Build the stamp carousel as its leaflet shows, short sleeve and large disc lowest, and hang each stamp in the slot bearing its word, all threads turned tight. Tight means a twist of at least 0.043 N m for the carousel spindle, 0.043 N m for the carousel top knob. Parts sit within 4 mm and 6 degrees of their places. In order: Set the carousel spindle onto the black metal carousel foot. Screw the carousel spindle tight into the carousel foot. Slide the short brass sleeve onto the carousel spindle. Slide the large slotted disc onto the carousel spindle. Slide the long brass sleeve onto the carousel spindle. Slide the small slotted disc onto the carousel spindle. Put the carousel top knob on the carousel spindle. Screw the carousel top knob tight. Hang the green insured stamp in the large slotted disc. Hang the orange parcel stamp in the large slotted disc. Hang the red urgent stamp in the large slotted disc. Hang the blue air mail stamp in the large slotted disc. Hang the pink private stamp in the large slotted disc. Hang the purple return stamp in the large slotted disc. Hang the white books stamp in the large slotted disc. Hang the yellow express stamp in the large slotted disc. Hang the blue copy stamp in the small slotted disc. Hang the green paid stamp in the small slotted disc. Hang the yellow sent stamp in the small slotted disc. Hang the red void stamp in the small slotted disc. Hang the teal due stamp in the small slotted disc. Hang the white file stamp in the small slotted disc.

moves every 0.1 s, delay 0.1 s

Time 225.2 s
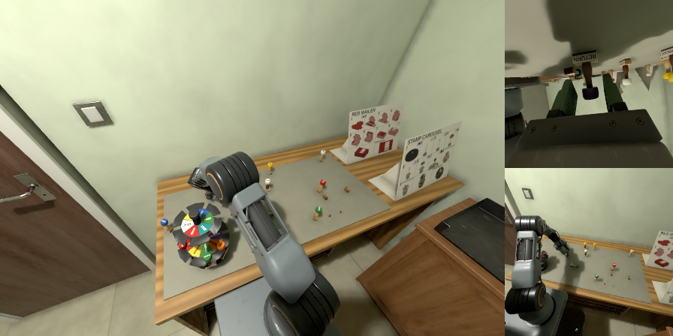C542 R486653370579561498502501600044e488569320

R487489500500499504500
R491489500500499510500
R498490500500497518500
R503491500500496525500
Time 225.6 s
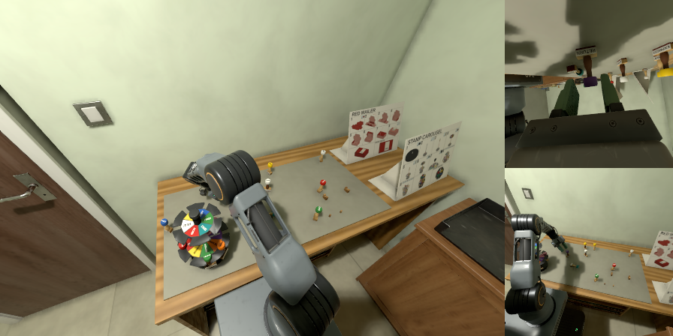C542 R481648370572569499500501600038e489566318

R505493499500495530500
R506494500499495532500
R505494501498495533500
R504495501497495533500
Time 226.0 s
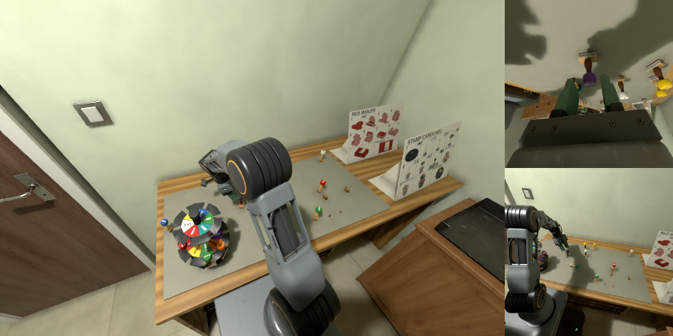C542 R483645370534594502492501600038e502553310

R504495501496494532500
R505495501496494532500
R505495500495495532500
R505494499494495532500
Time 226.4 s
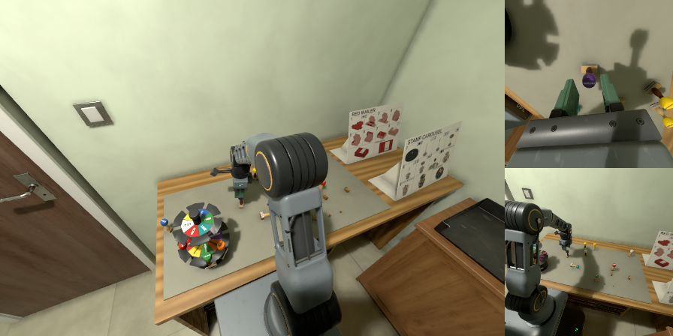C542 R485643371485599497484501599038e515547305

R505494500494494531500
R505494500495495529500
R503495500496496522500
R502497499497497514500
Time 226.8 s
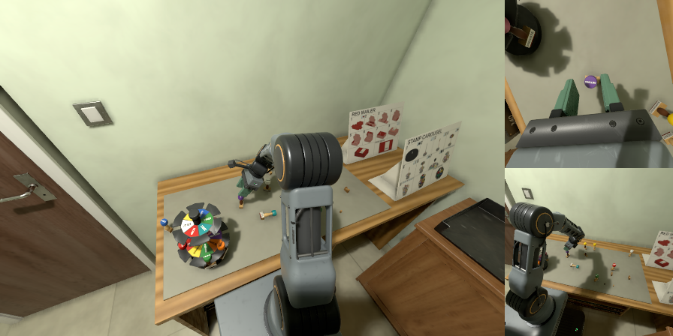C542 R487640371444582487477500597038e523548309

R501499499
R500499500500500502500
hold
hold
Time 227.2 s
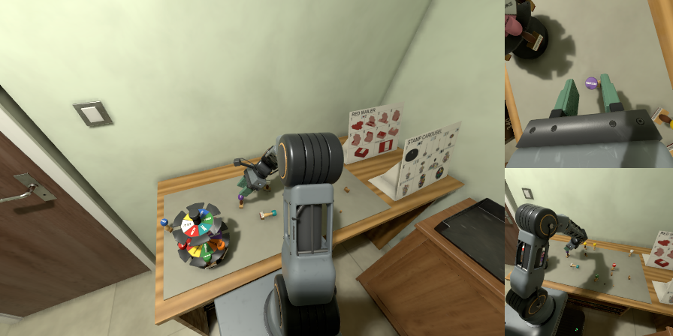C542 R488640371437576484475500597038e525549312

R496507499499500499500
R491513498
R490518498500501499500
R492520498
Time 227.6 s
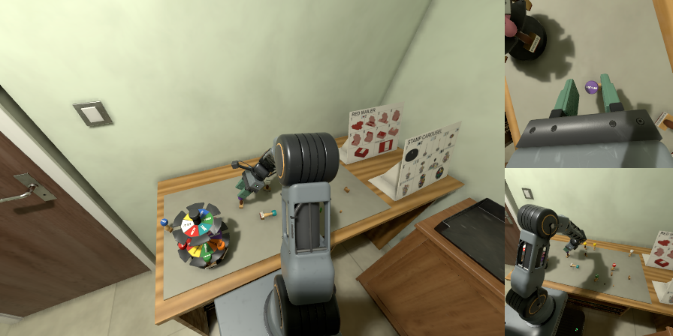C542 R485643370438577484476501597038e524550313

R495517499
R498511500
R499505500
R500501500
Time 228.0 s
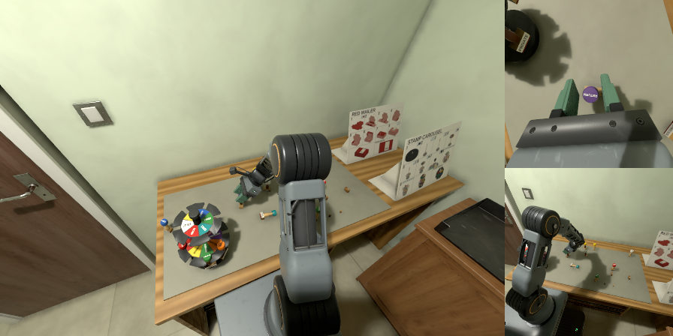C542 R483650369438577485476500597038e522552316

hold
R500500500500500500462
R500500500
hold
hold
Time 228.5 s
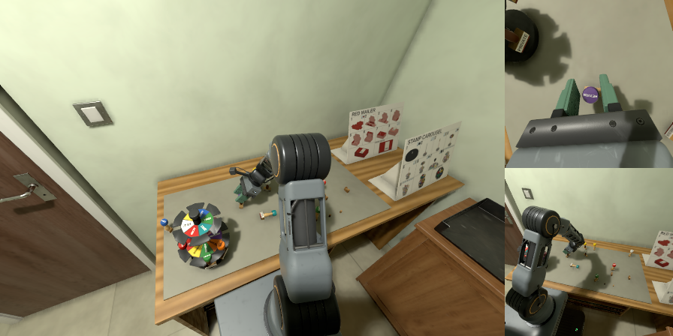C542 R483650370438577484476500597030e522552317

hold
hold
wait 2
R500495500
R501490497500499500500
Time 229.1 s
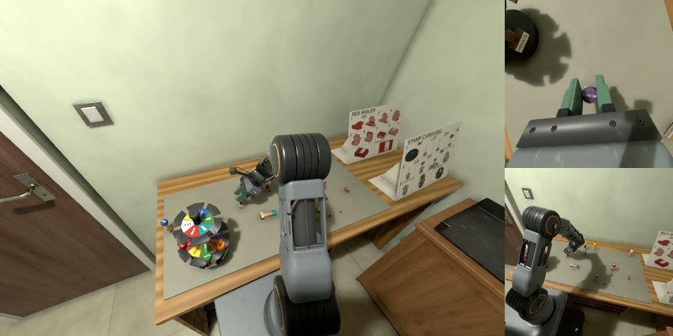C542 R483650370438577485476500597024e522552317

R500485484500496500500
R499483469500492500500
R497484452500487500500
R496486439500483500500
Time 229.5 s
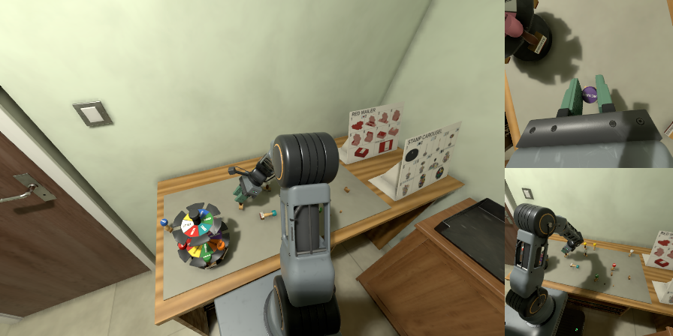C542 R483644363439577481470500596024e523548310

R495488434499482500500
R495490436499483500500
R497492451499487500500
R499494468499491501500
